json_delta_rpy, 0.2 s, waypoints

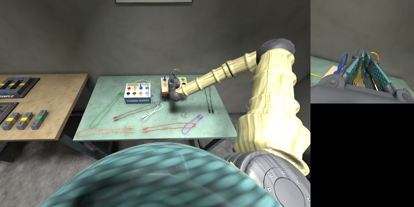R 795 -354 220, 97 -26 -3, -26 -97 0, 6. Base. Head -16 53. Camera 122 -22 809, 58 -17 -80, -28 -96 0

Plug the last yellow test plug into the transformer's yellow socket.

{"arm": {"position": {"x": 0.5, "y": 0.3, "z": -3.5}, "rotation": {"roll": -0.3, "pitch": 0.6, "yaw": 0.0}, "grip": 0.00}, "head": {"pan": 0.1, "tilt": 0.0}}
